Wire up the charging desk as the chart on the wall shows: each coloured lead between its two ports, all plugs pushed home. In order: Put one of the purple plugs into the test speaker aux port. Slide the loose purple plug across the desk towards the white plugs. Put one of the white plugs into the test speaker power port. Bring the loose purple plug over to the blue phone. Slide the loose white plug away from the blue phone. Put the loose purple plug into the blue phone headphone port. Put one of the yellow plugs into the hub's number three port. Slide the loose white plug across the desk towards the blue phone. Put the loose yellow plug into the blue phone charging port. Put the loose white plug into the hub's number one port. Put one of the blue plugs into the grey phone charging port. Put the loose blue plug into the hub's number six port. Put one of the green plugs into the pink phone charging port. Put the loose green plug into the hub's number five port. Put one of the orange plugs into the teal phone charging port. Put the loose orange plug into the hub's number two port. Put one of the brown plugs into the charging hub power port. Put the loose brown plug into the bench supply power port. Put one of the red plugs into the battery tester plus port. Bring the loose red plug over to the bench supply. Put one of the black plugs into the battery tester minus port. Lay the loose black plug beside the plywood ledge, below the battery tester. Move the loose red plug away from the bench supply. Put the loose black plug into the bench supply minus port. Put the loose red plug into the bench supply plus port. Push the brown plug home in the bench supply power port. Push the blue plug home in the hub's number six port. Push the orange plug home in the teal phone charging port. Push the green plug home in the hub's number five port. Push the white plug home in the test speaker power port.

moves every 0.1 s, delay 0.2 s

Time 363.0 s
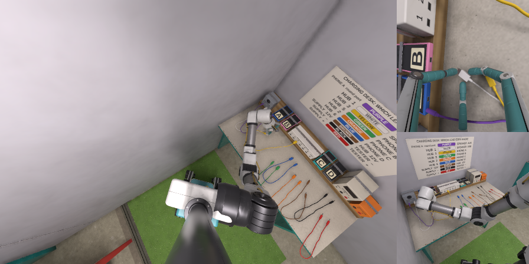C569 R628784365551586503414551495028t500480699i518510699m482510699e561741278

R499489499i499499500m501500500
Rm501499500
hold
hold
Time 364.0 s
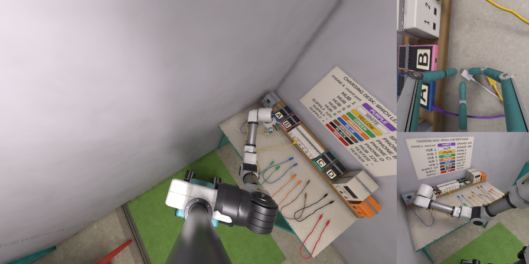C569 R628780365552586502414552497025t500481699i516509699m484509699e560740280

R488467500499524499500t500499501
R485467499499525499500
R480472498499525499500e483477535
R474479496499525499500e473478534
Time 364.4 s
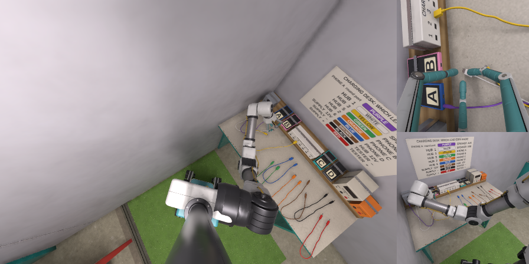C569 R625770364551585490417552517023t500482700i516509700m484509700e558734291

R469488495499525499500e465478531
R465496494499525499500e467480526
R466504494499524498500e475483521
R470509494499522498500
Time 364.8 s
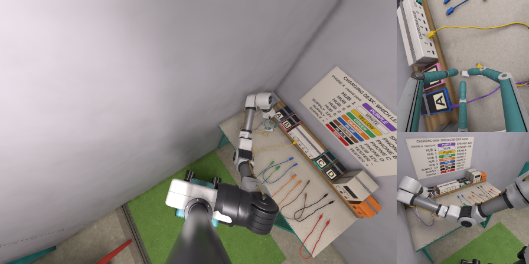C569 R616763362547585475425553540023t500482700i516509700m484509700e547728300

R478510495499517499500
R487507497
hold
R496503502499501500500
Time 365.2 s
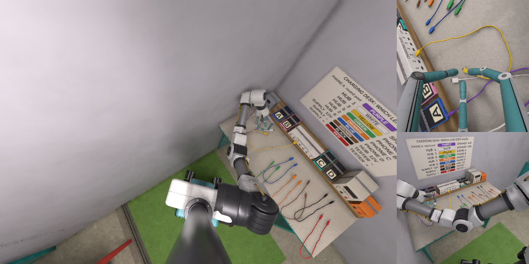C569 R608765359541584464438555556023t500482700i516509700m484509700e543724305

hold
hold
hold
R501509502500495501500
